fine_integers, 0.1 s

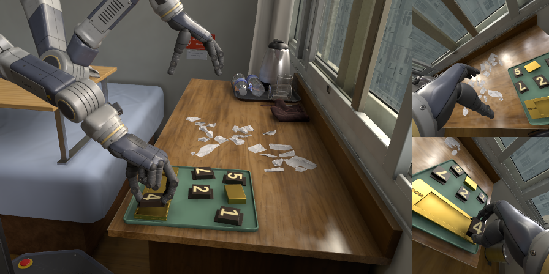R 382 -225 44, 9 -19 -98, 96 -23 13, 38, tips 15 18 124, 24 71 125, 6 71 125, -10 42 56, -22 42 51. L 494 3 252, 0 0 -100, -100 0 0, 96, tips 15 12 123, 21 -106 124, 4 -106 125, -13 -107 122, -28 -104 102. Camera 378 -798 439, 17 89 -41, 99 -17 5
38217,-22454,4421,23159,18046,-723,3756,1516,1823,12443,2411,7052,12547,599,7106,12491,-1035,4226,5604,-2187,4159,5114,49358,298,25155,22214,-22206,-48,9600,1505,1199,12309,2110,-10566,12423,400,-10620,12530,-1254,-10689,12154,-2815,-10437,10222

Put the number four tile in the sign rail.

38253,-22656,3970,23215,18080,-633,2298,1669,3342,12204,2295,6234,12375,598,6502,12299,-1009,4216,5602,-2147,4156,5107,49367,285,25176,22220,-22212,-30,9600,1505,1199,12309,2110,-10566,12423,400,-10620,12530,-1255,-10689,12154,-2815,-10437,10222
